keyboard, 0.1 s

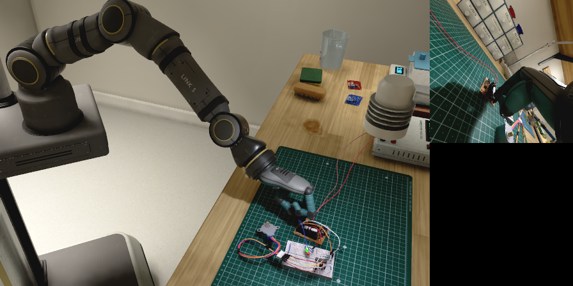R 160 533 506, 23 90 -38, 79 -40 -47, 0, tips 18 36 68, 15 38 104, 5 37 63. Camera 559, 0 58 82, 100 0 0

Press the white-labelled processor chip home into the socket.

> a1 f1 s1 l1
